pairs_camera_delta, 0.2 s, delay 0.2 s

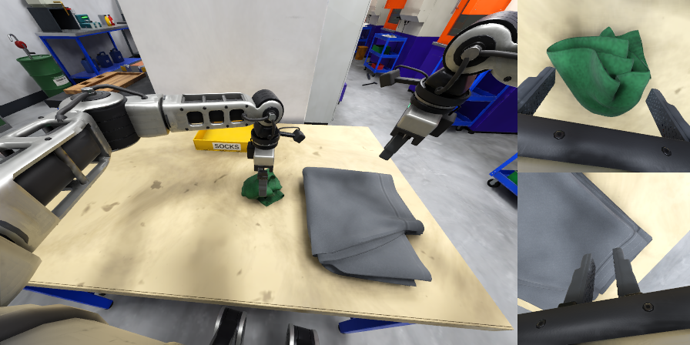R 304 -52 403, 2 57 82, 66 -62 42, 23. L 16 12 513, 0 71 70, -8 70 -71, 110. Base. Head 11 45. Camera 428, 0 -71 -70

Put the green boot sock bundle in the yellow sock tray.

L: position x=-1 y=+7 z=+7 rotation rx=+0.0 ry=-1.1 rz=-1.1 | base forward=+0 left=+0 turn_left=+0.0
